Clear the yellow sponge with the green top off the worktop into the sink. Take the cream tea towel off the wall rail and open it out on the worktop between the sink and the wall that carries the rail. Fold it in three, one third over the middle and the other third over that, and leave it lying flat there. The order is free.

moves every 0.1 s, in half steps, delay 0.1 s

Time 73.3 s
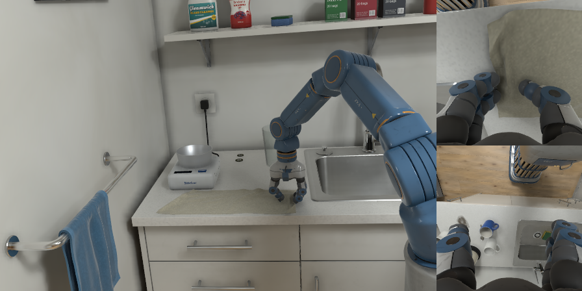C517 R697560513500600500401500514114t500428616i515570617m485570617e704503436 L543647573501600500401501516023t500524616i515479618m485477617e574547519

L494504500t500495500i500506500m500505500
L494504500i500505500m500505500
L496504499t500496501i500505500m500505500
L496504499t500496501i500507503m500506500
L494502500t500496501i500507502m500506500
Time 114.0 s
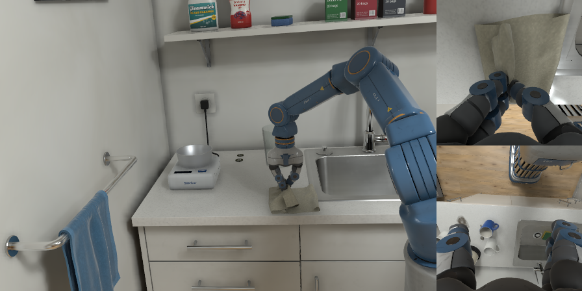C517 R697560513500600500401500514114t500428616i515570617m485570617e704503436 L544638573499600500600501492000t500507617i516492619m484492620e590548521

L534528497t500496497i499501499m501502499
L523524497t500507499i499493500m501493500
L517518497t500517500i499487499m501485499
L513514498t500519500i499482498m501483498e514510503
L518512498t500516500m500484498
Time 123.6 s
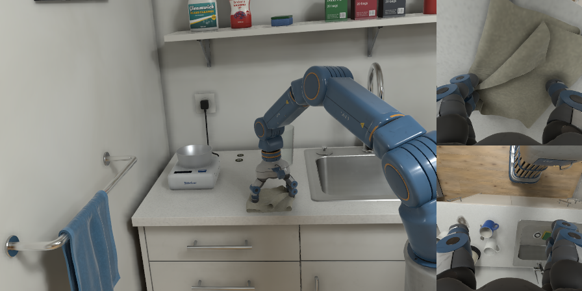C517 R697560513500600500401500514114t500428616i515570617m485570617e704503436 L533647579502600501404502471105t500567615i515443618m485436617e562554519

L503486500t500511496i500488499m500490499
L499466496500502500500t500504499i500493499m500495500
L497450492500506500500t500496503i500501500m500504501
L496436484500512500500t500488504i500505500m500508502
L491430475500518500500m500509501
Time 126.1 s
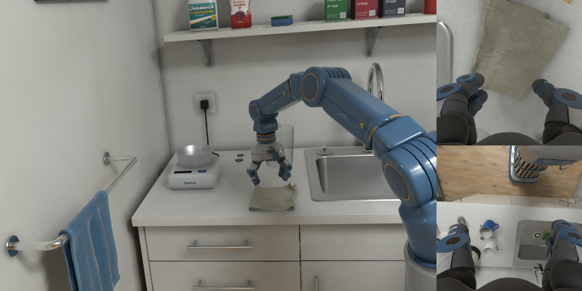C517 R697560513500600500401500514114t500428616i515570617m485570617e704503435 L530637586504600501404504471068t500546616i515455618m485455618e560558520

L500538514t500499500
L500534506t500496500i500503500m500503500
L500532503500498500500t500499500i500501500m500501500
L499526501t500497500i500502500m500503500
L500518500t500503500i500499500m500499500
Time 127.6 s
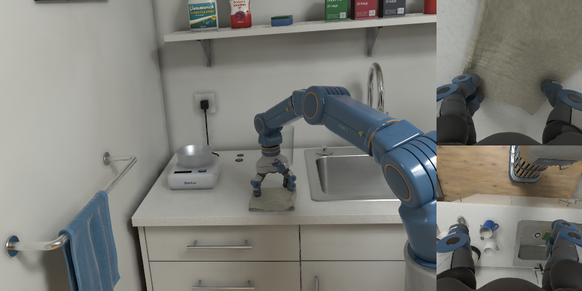C517 R697560513500600500401500514114t500428616i515570617m485570617e704503436 L534647590503600501405503468088t500559616i515448618m485448618e562567522

L510502501500500500500t500510499i500491500m500491500
L507502501i500494500m500495500
L507500501t500509498i500487499m500491500
L507500501t500512497i500482498m500488500
L506502500i500485498
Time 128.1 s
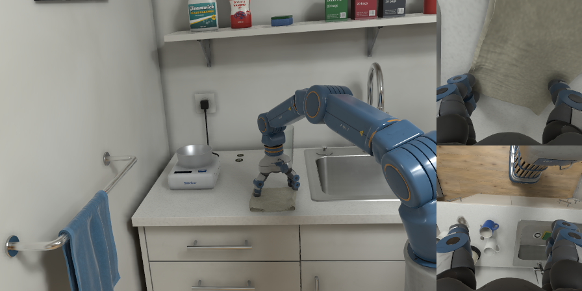C517 R697560513500600500401500514114t500428616i515570617m485570617e704503436 L537647591503600501405503468112t500572614i515436618m485437618e563566523

L503500500t500503500i500494499
Lt500498502
Lt500495503i500503501
Lt500495503
hold
L500496500t500496502
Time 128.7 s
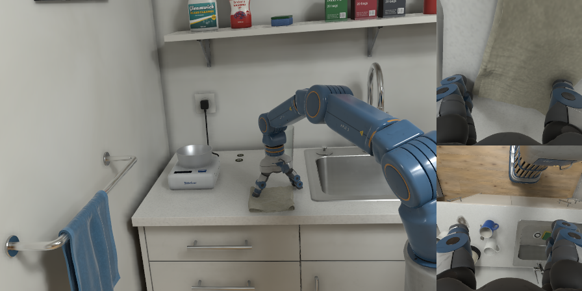C517 R697560513500600500401500514114t500428616i515570617m485570617e704503436 L537647591503600501405503468114t500574615i515430617m485430618e563566523

L500488500t500496502
L500474497
L500458492500502500500t500499500
L498444479499506501500t500501500
L497436460499510501500
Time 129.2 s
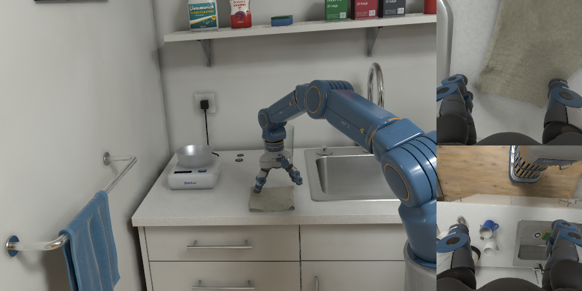C517 R697560513500600500401500514114t500428616i515570617m485570617e704503436 L537640589502600501405503469114t500570617i515430617m485430618e564558521

L494434443500512500500e510404465
L492434431500516500500
L494432427499518501500
L494432424499518501500
L494436427499516501500
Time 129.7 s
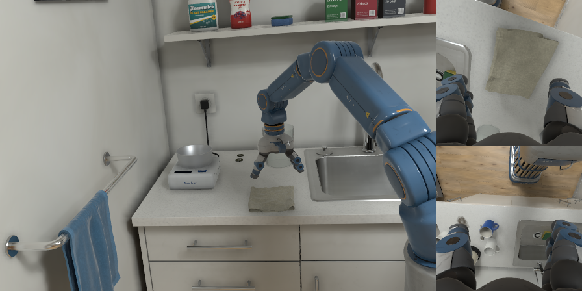C517 R697560513500600500401500514114t500428616i515570617m485570617e704503436 L535622573501600501401502483114t500571616i515430617m485430618e565532508

L495438431499516501500
L495448442499514501500
L495464459499510501500
L498480479
L499494493
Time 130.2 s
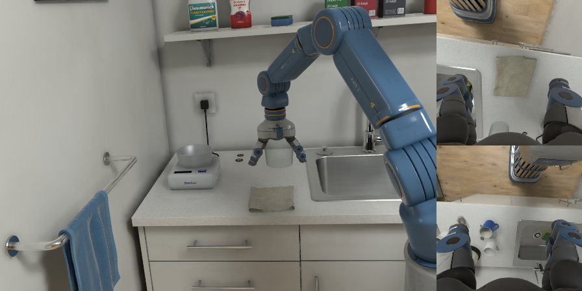C517 R697560513500600500401500514114t500428616i515570617m485570617e704503436 L534609557500600501400500495114t500571616i515430617m485430618e564519495

hold
hold
L500498500
L500498500500502500500
hold
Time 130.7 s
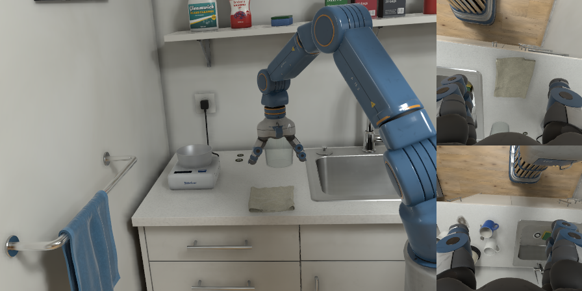C517 R697560513500600500401500514114t500428616i515570617m485570617e704503435 L534609557500600500400500496114t500571616i515430617m485430618e564519495

L500500500500500500500
hold
hold
hold
hold
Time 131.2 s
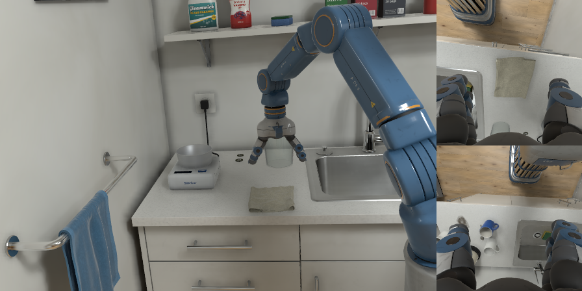C517 R697560513500600500401500514114t500428616i515570617m485570617e704503436 L534609557500600500400500496114t500571616i515430617m485430618e564519495

hold
hold
hold
hold
hold
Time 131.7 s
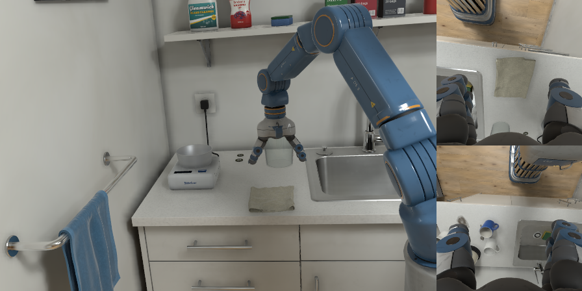C517 R697560513500600500401500514114t500428616i515570617m485570617e704503436 L534609557500600500400500496114t500571616i515430617m485430618e564519495

done
